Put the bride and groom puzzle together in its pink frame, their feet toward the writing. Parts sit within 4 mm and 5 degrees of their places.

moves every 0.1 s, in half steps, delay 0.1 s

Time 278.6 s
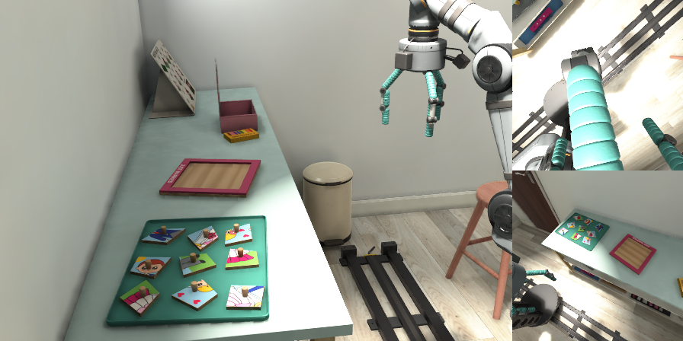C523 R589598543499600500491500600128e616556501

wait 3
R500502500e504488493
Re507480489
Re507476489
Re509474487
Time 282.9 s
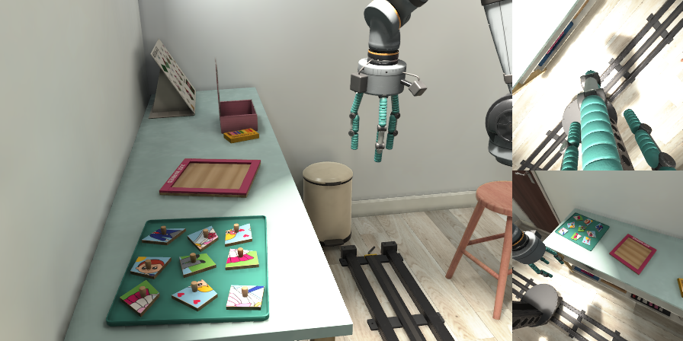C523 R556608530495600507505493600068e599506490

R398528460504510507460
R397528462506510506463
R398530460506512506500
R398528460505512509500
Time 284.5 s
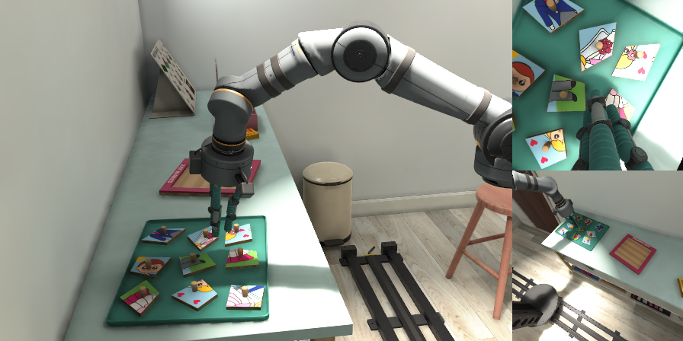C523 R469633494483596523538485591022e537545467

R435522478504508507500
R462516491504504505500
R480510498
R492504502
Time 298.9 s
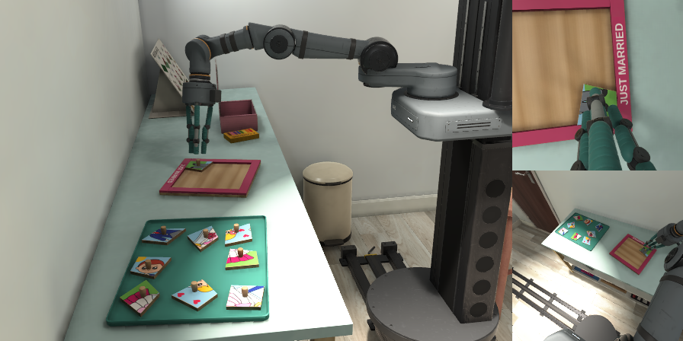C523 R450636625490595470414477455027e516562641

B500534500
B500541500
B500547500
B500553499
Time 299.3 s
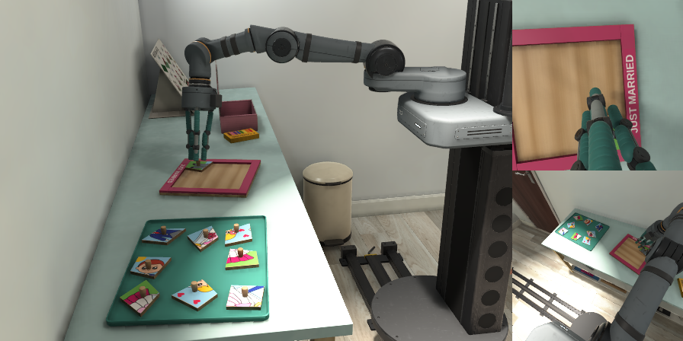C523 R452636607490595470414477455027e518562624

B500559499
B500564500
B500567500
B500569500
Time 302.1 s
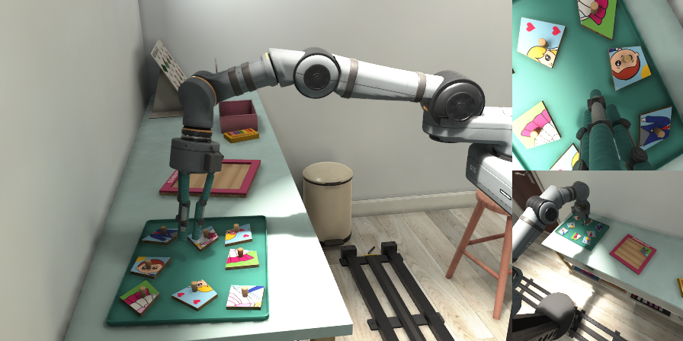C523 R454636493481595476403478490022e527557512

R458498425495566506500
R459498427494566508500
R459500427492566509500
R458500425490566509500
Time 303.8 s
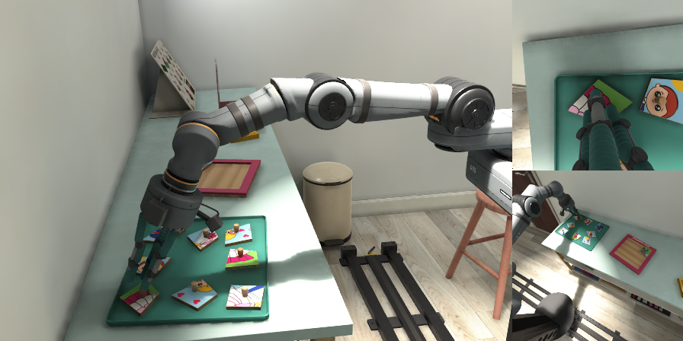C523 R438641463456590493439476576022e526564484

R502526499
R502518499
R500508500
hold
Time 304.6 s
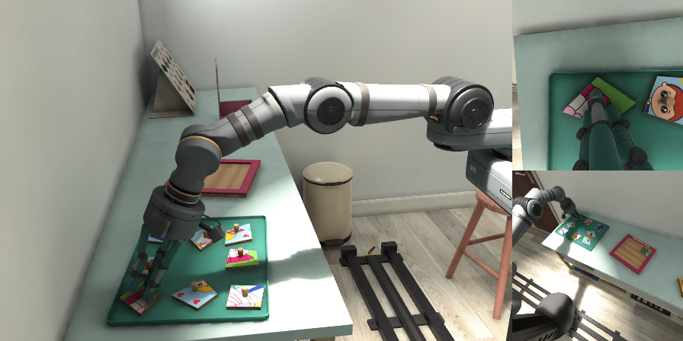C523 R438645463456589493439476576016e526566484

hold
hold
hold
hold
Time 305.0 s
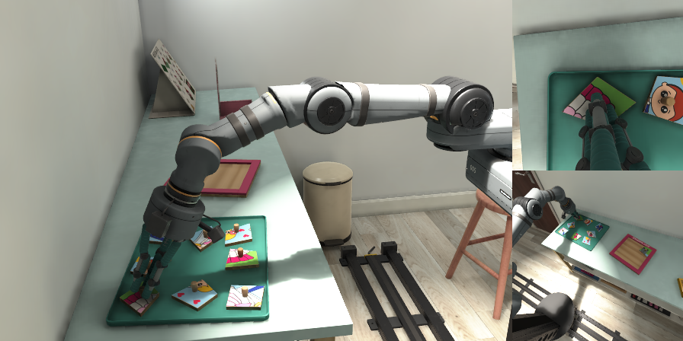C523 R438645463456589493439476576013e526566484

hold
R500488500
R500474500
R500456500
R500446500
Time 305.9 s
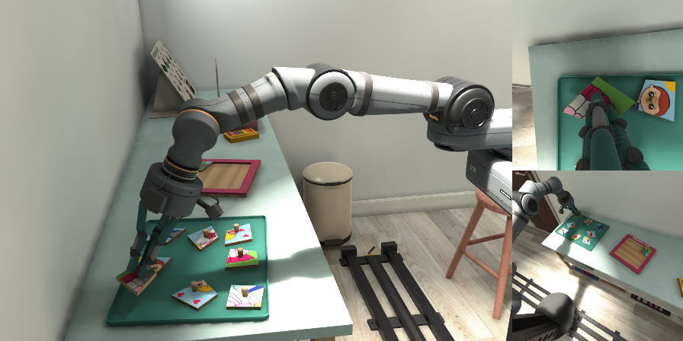C523 R438633463456589493439476576013e527559484

R500500500
hold
B500499500
B500493500
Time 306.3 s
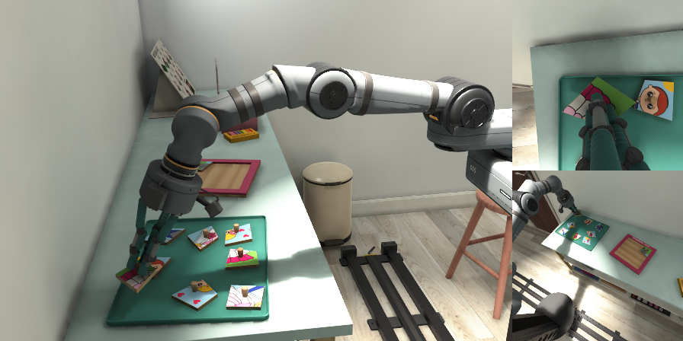C523 R438632463456589493439476576013e527559484

B500482500
B500470500
B500458500
B500449500
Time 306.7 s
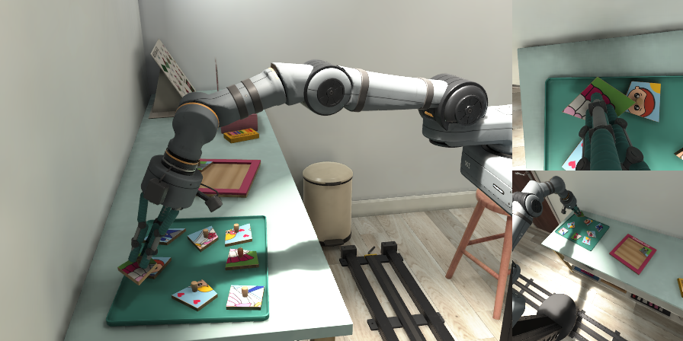C523 R437632475456589493439476576013e526559495

B500442500
B501438500
B501435500
B500436500
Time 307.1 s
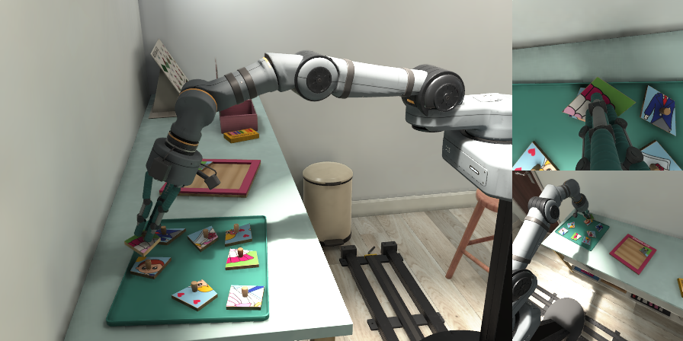C523 R435633501456590493439476576013e524559522

B500440500
B500446500
B500454500
B500463500
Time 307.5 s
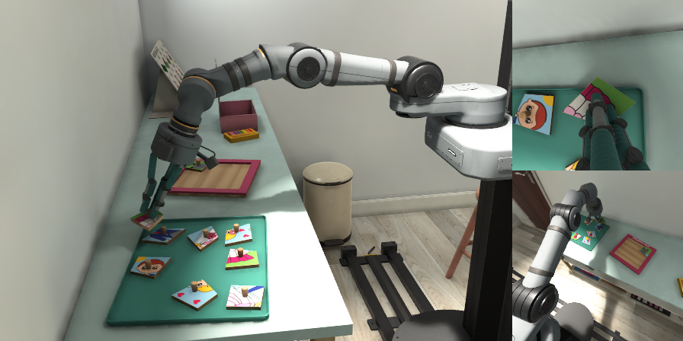C523 R433632526456589492439477576013e522559546

B500475500
B500487500
hold
hold
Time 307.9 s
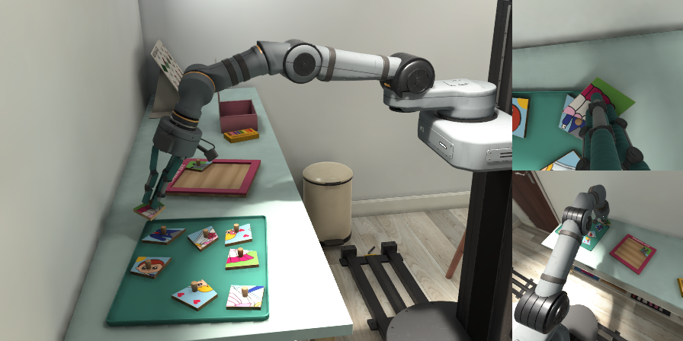C523 R433632533456589492439477576013e522559553

hold
hold
hold
hold
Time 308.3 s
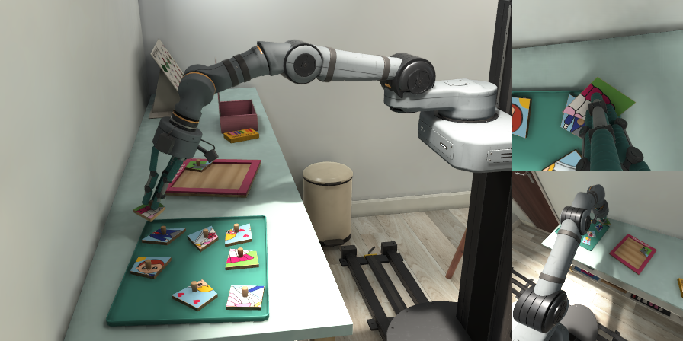C523 R433632532456589493439476576013e522559553

hold
R503500511500496500500
R507500529500492500500
R509498558500490500500
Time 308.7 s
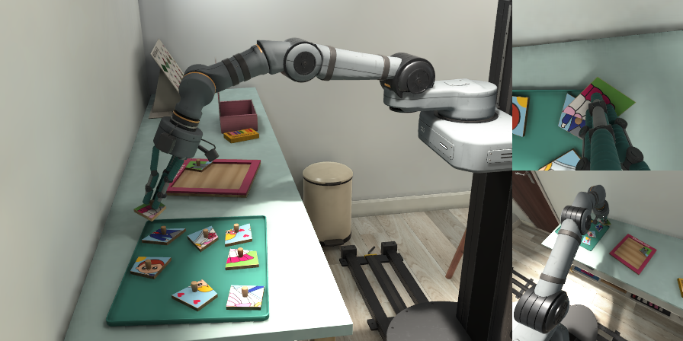C523 R433633534456589492438476575013e522558554

R516500581500486500500
R522500600498484499500
R522500608498484499500
R523500610499484498500
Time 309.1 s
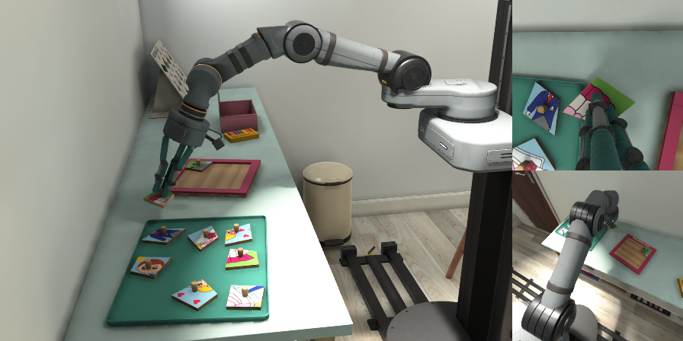C523 R437632555457589487430476567013e524549573

R522500608499484498500
R523500610500484500500
R523502610500484500500
R523500610499484498500
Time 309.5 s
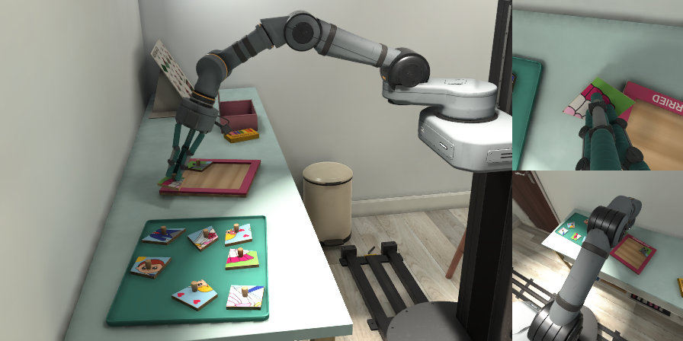C523 R441633576458589483423476559013e527547587

R522500608499484498500
R520502609500484500500
R521504604500484500500
R518516587500484500500
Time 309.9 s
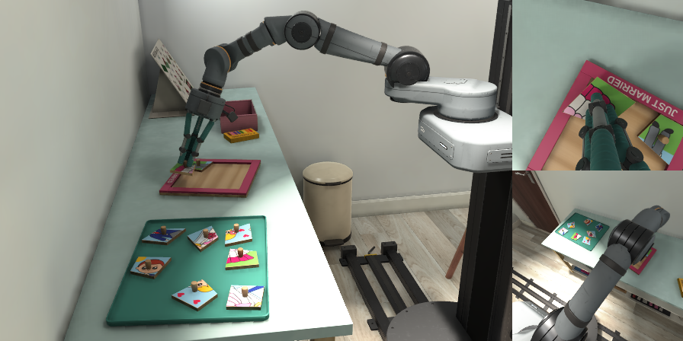C523 R446633599461589477416476550013e529549604

R513532565500486500500
R507540538500492500500
R501536516
R499522504
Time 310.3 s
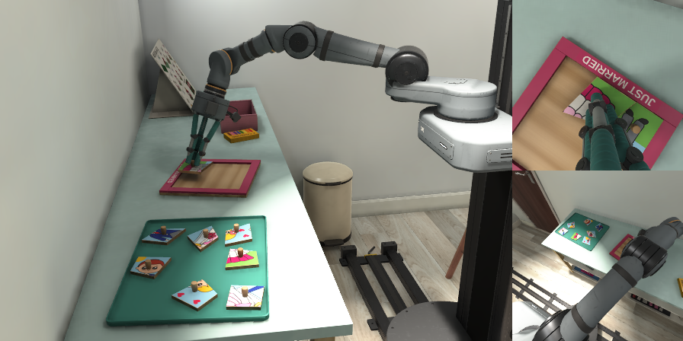C523 R448640612464589474413477543013e530558615

hold
hold
hold
R502500499500498500500
hold
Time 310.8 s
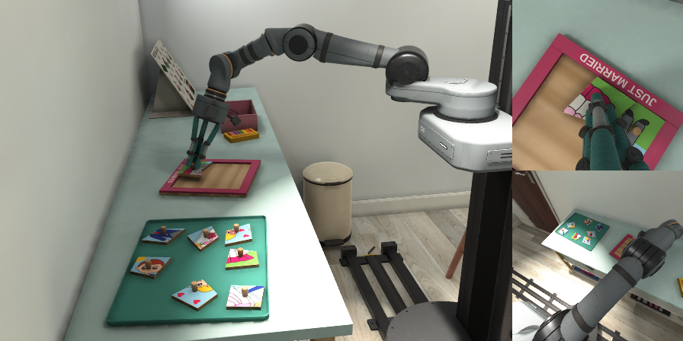C523 R448641612463589474413477543013e529558615

R499500498
R498502499502500499500
R498506499
R499510498
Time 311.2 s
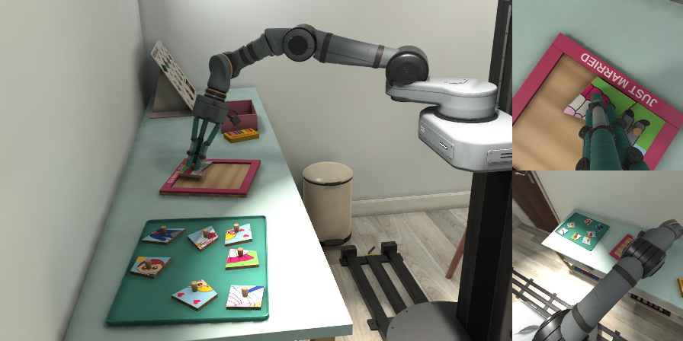C523 R448641611464590474412476542013e529559614

R500512500
R501510502
R499506504
R497506505
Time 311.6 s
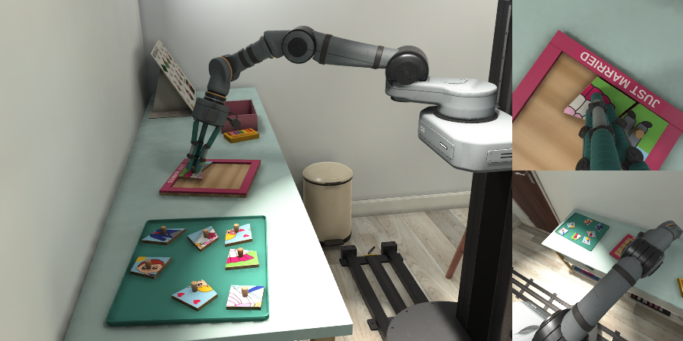C523 R448643611464590475412476542013e529560615

R497506505
hold
R499502502
hold
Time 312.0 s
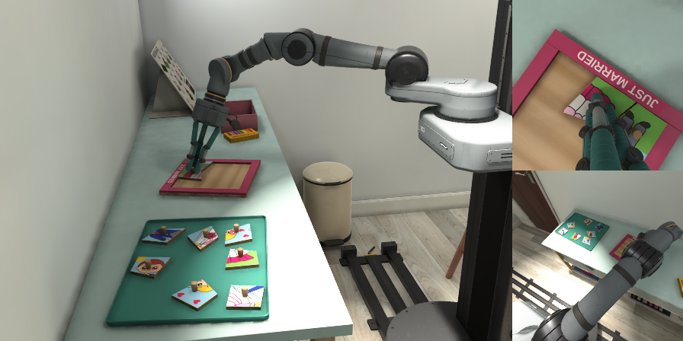C523 R448644612464590475412476542013e528562615

hold
R498502501
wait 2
R498502501
R498502501500500500510
R498502501500500500505
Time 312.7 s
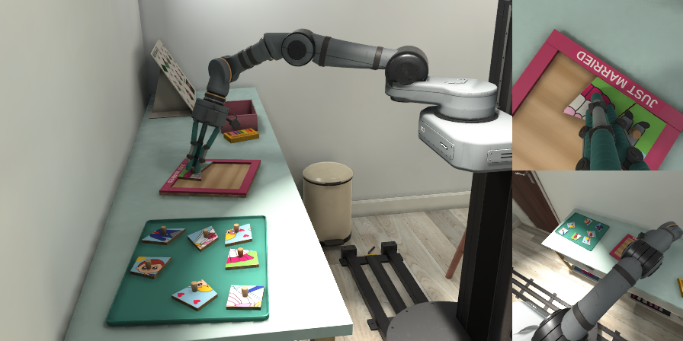C523 R447644612464590475412477542013e528562615

hold
hold
R500498500500500500504
R500484500
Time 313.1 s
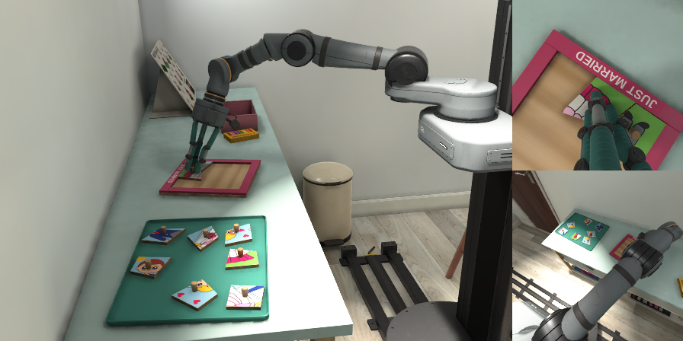C523 R447644613464590475412476542018e528562615

R499470498
R499464484500502500500
R497468463499506498500
R492482433499508498500
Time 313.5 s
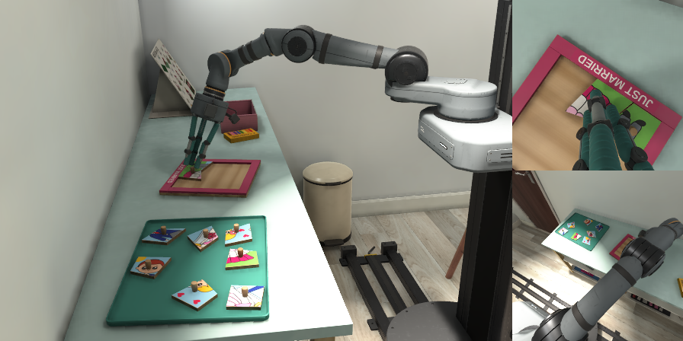C523 R447639612463590475413476543022e529558614

R492496411501508498500
R491500394501510498500
R490500390501510498500
R489500388501510498500
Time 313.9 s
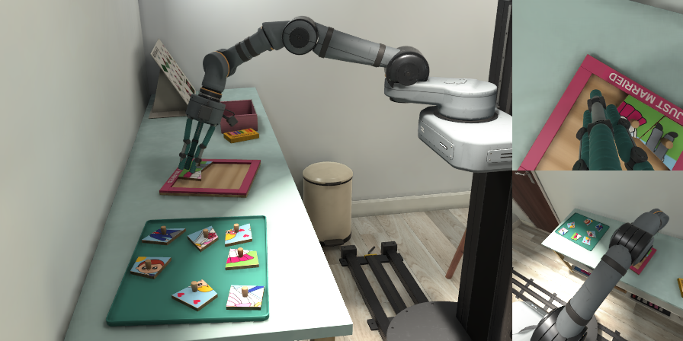C523 R445637591463590478416478549022e527550598

R489500388501510498500
R489500388501508498500
R491500388501508498500
R489500388499510498500
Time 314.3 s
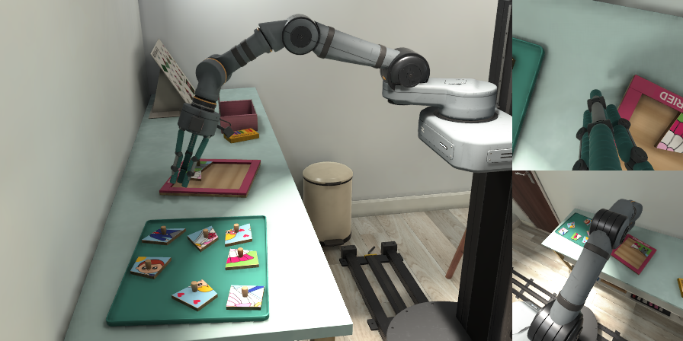C523 R443637566464591481419479554022e525549581

R489500388499510498500
R490500390502510499500
R490500390502510499500
R489502395500510500500
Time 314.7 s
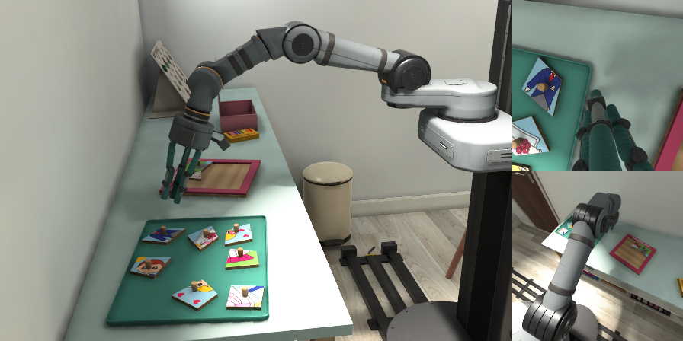C523 R441637545464592484422480560022e523551567

R489504409500510500500
R493508435500508500500
R496510459500506500500
R497508484
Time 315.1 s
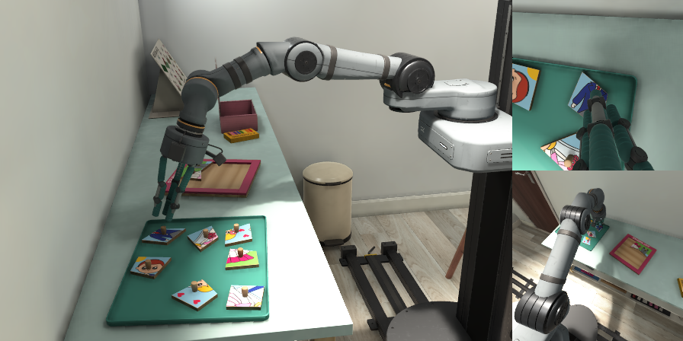C523 R440638526464592487427481565022e522559552

hold
R498500501
hold
hold
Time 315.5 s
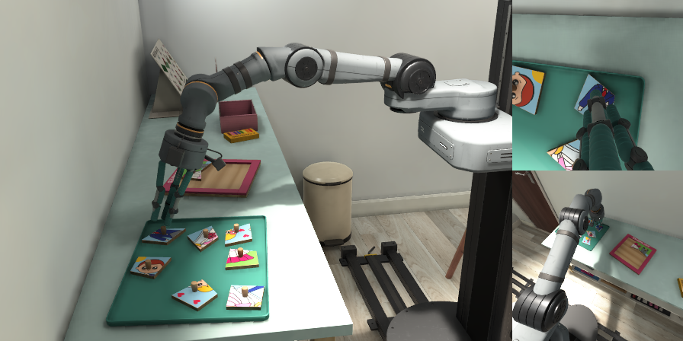C523 R439639524464592487427481566022e522561550

hold
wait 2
R501500498
hold
hold
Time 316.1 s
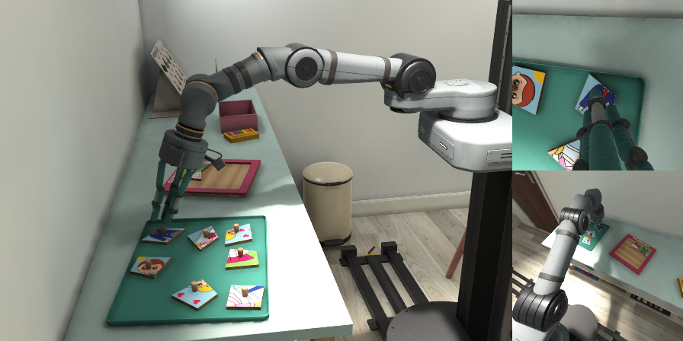C523 R439639523463592487427481566022e522561550

hold
R499506502
R499514502
R499524502
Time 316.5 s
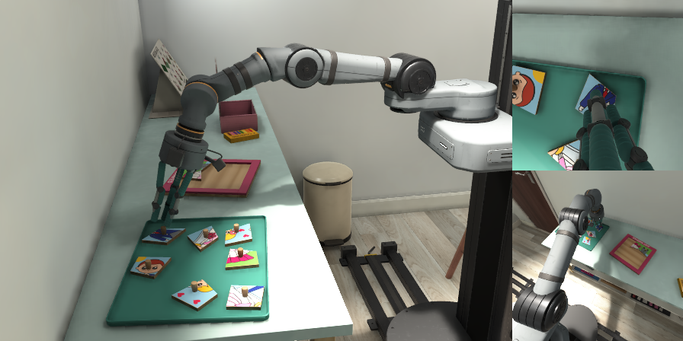C523 R439640524464592487427481566022e522562550

R498528501498502499500
R500526500
R500518500500500500500
hold
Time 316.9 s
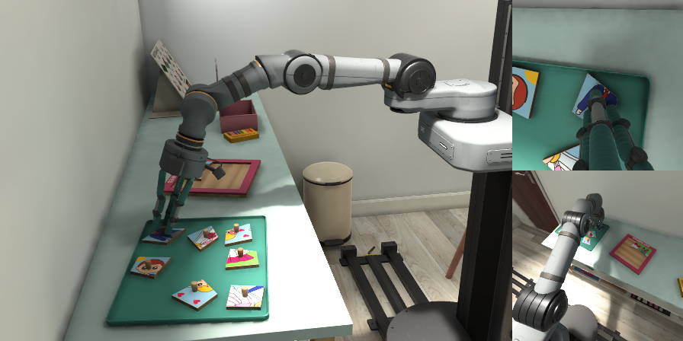C523 R439645524464592486428482567022e521565550

hold
hold
R500500500500500500478
hold
hold
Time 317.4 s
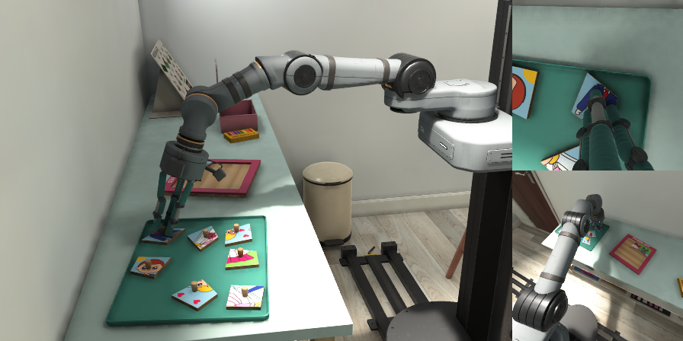C523 R439646524464592487428481566019e521565550

hold
hold
hold
hold
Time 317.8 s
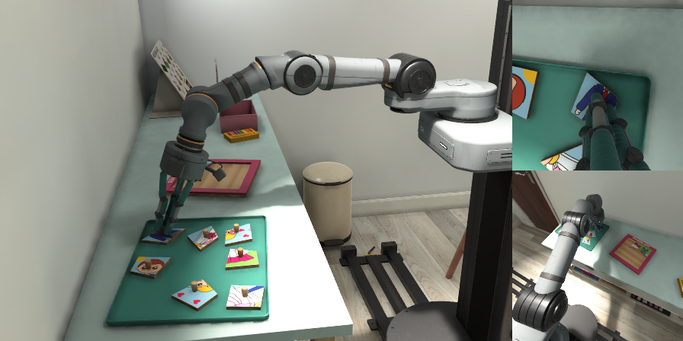C523 R439646524464592487428481566013e521565550

hold
R500486500
R500466500
R502442506500504500500
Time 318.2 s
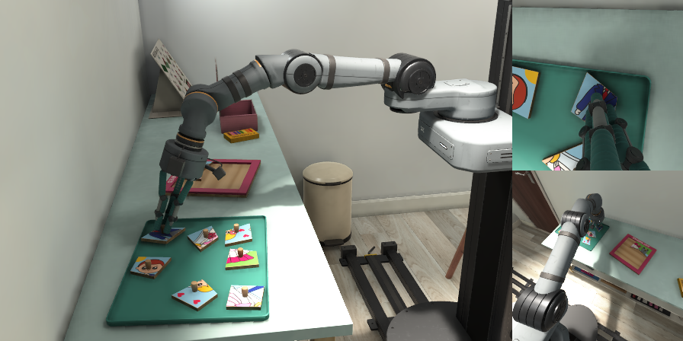C523 R439642524464592487428481566012e521563550

R502428514499512498500
R509442531501528496500
R514466548500544494500
R518486566500558492500
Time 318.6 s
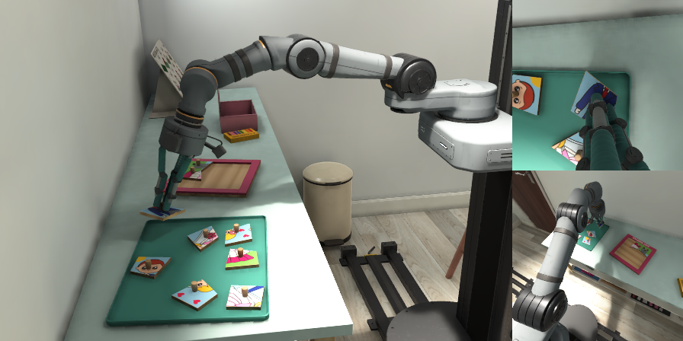C523 R441631530464593493442483579012e524554551

R522496579500568492500
R525500582498570492500
R525502584497570490500
R525502584495570491500
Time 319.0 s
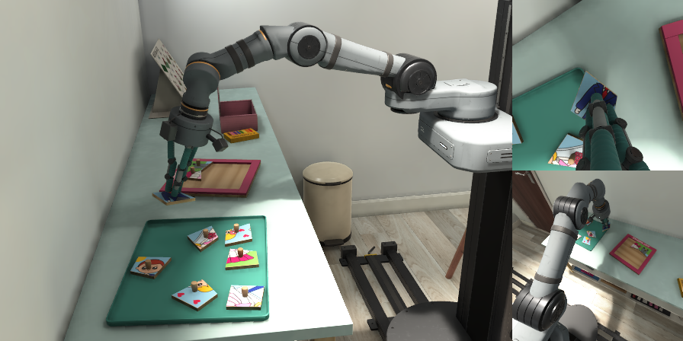C523 R446630547471595508487488598012e524550554

R527502582496570493500
R527500582494570494500
R526500580494572494500
R525502582493572496500
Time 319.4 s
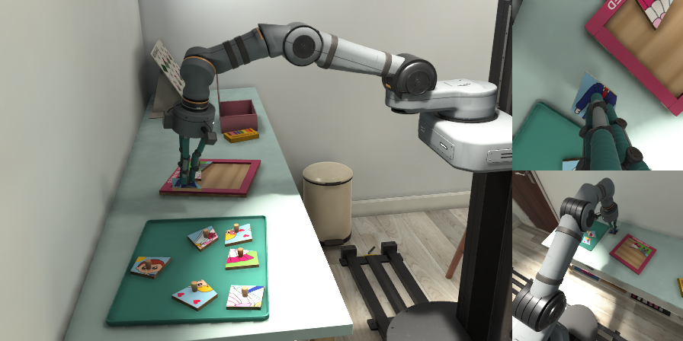C523 R451630565482597516539492592012e522552560

R525502582493570498500
R527500582493570498500
R526500580492570500500
R526502578492570500500
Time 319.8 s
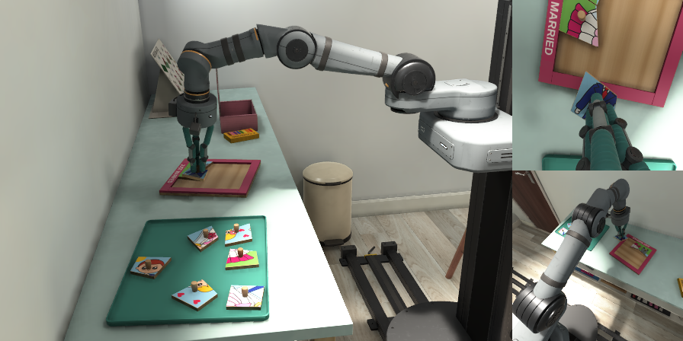C523 R457630583492598517580496560012e521554570

R526500580492568500500
R524500580492568502500
R522500579493570504500
R524502578495570506500e506496555
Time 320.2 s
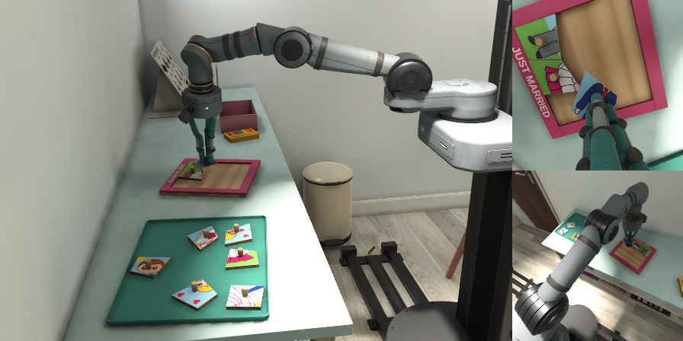C523 R462630600498599513599500511012e521556582

R524502578495570506500e512494553
R524500578496570507500
R521500575496566507500
R516508560498554507500
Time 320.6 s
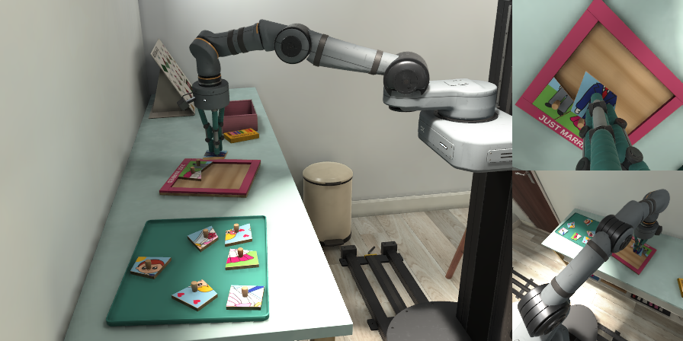C523 R467630617499600509592504460012e523555593

R513518544499542504500
R507526523501524502500
R502528508501510502500
R500520500
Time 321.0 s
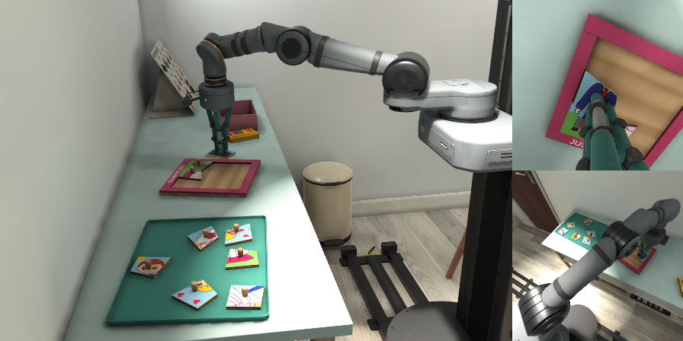C523 R468635623499600509582506442012e524557596

hold
hold
hold
R496506499504500499500
